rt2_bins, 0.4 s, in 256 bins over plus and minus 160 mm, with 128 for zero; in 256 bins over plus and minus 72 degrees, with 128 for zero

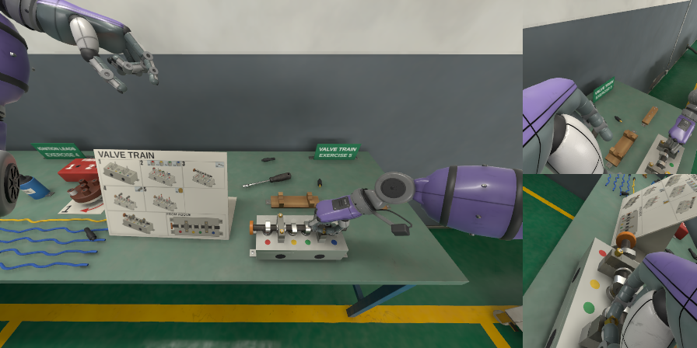R 378 -178 108, 1 4 -100, 17 98 4, 0, tips 18 36 106, 19 56 107, 7 45 63, -11 43 56. L 461 224 489, -40 -49 -77, -77 64 0, 25, tips 15 -19 125, 15 -75 125, 6 -43 74, -10 -40 66. Base. Head 0 42. Camera 116 0 575, 74 0 -67, 0 -100 0

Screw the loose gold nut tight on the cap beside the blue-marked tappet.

0 127 127 128 128 128 84 255 128 128 128 128 128 128 128 128 128 128 128 128 128 128 128 128 128 128 189 128 128 128 128 128 128 128 128 128 128 128 128 128 128 128 128 128
